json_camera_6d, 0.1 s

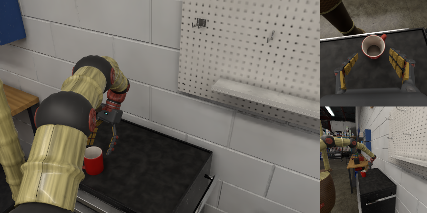R -258 172 1217, -32 94 7, -82 -32 48, 104. Camera 896, 2 -85 -53
{"arm": {"position": [-0.258, 0.172, 1.217], "rotation": [-0.472, -0.099, -0.876, -0.820, -0.317, 0.477], "gripper": 0.104}}

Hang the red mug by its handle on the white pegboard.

{"arm": {"position": [-0.267, 0.200, 1.219], "rotation": [-0.466, -0.098, -0.879, -0.825, -0.313, 0.471], "gripper": 0.104}}
